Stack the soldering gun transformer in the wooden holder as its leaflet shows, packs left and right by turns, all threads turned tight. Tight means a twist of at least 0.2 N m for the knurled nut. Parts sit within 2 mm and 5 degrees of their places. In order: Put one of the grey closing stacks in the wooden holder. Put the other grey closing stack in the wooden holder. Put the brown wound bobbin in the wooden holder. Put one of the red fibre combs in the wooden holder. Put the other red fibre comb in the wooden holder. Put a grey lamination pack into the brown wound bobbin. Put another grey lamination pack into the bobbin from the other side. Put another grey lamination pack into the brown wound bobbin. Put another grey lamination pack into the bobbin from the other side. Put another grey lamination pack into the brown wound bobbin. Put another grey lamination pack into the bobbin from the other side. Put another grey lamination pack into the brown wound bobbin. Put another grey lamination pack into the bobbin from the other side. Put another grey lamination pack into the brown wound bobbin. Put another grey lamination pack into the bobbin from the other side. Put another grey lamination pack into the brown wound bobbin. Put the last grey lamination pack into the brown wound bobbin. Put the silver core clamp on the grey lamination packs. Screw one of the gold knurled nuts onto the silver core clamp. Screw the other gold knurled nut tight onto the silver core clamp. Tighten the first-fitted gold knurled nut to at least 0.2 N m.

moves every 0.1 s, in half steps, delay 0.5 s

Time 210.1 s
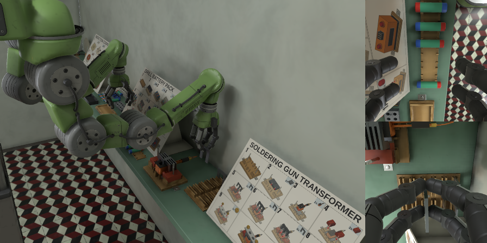C528 R522653499497600499585503553000t519494646i518507646m482508647r482492647e468615451 L435658587500600500414500448066t518541646i518459646m482459646r482541647e395622526

R432542505
R463548503
R484532500502498501500
hold
R498500496
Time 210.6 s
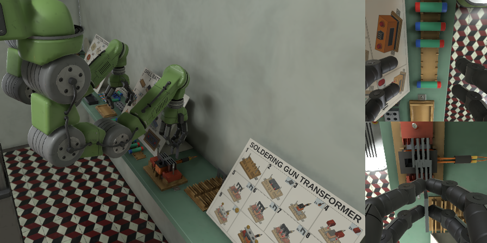C528 R494656502500600500585500552000t519494646i518507646m482508647r482492647e451621445 L435658587500600500414500448066t518541646i518459646m482459646r482541647e395622526

hold
hold
hold
R500506500504500493500
R500516500507500485500e483524483
